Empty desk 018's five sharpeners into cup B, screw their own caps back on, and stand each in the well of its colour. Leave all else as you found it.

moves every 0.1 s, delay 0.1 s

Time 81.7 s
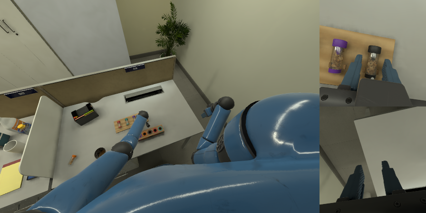C556 R584673353491597524406500466036e554651276 L460722378480586547592500540042e458634281

L499505502
hold
L500499500500500500492
L500499499500500500492
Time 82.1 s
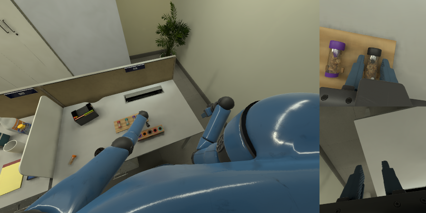C556 R584673353491597524406500466036e554651276 L460724379480586547592500540030e458631286

L500500500500500500492
L500500500500500500492
L500500500500500500492
hold
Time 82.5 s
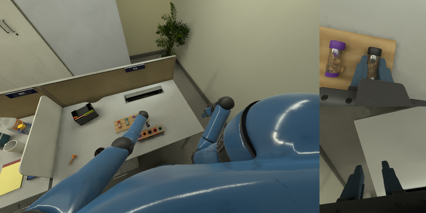C556 R584673353491597524406500466036e554651276 L460724379480586547592500540022e458631286

L500500500500500500492
hold
hold
R491500497500502500500 L499492500499500500500
